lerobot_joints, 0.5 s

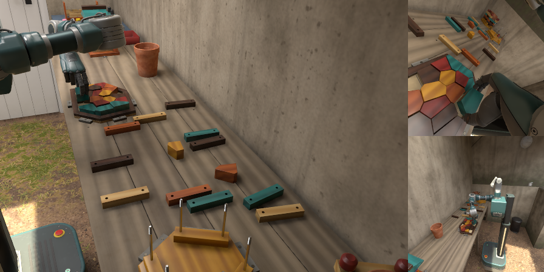R joints 94 -10 -100 102 103 -115 -161, 319 111 88, 1 0 -100, 8 -100 1, 61, tips 16 7 125, 24 83 126, 6 83 126, -10 43 56, -22 42 51. Torso joints 672. Base. Camera 144 -1131 625, 43 73 -52, 88 -48 5
{"j1.pos": 94.1, "j2.pos": -10.4, "j3.pos": -99.6, "j4.pos": 102.2, "j5.pos": 102.7, "j6.pos": -114.9, "j7.pos": -161.2, "grip.pos": 64, "thumb_x.pos": 15.8, "thumb_y.pos": 6.8, "thumb_z.pos": 124.7, "index_x.pos": 23.8, "index_y.pos": 82.7, "index_z.pos": 125.6, "middle_x.pos": 6.4, "middle_y.pos": 83.3, "middle_z.pos": 125.6, "ring_x.pos": -10.3, "ring_y.pos": 42.9, "ring_z.pos": 55.7, "little_x.pos": -21.9, "little_y.pos": 41.5, "little_z.pos": 50.7, "t1.pos": 672.3, "forward.pos": 0.0, "left.pos": 0.0, "turn_left.pos": 0.0}

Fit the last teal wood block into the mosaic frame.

{"j1.pos": 93.2, "j2.pos": -10.4, "j3.pos": -100.5, "j4.pos": 102.5, "j5.pos": 101.7, "j6.pos": -114.3, "j7.pos": -161.3, "grip.pos": 48, "thumb_x.pos": 14.8, "thumb_y.pos": 18.8, "thumb_z.pos": 123.7, "index_x.pos": 23.6, "index_y.pos": 77.1, "index_z.pos": 125.1, "middle_x.pos": 6.2, "middle_y.pos": 77.9, "middle_z.pos": 124.2, "ring_x.pos": -10.1, "ring_y.pos": 42.3, "ring_z.pos": 55.9, "little_x.pos": -21.1, "little_y.pos": 40.7, "little_z.pos": 51.1, "t1.pos": 672.3, "forward.pos": 0.0, "left.pos": 0.0, "turn_left.pos": 0.0}
